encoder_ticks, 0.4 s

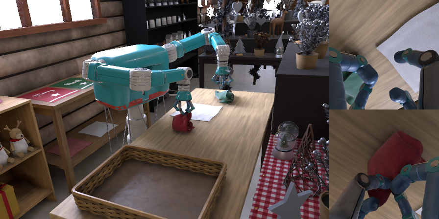R joints 91 14 -80 91 84 -94 0, 379 22 894, 9 -18 -98, -9 98 -19, 1, tips 0 4 115, 19 0 91, 0 19 123, -19 0 91. L joints 78 95 -78 122 -81 78 -23, 370 394 952, 0 0 -100, 40 -92 0, 37, tips 0 27 120, 19 0 91, 0 -23 123, -19 0 91. Torso joints 418. Base. Camera 1272 -970 1445, -67 65 -36, 71 70 -7
3087,2202,1135,3089,3000,982,2049,1,0,4,115,19,0,91,0,19,123,-19,0,91,2936,3127,1156,3437,1125,2935,1787,37,0,27,120,19,0,91,0,-23,123,-19,0,91,418,0,0,2048

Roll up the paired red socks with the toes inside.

3098,2085,1090,3006,2959,972,2089,0,0,9,110,19,0,91,0,7,118,-19,0,91,2936,3127,1156,3436,1126,2935,1787,37,0,27,120,19,0,91,0,-23,123,-20,0,91,418,0,0,2048
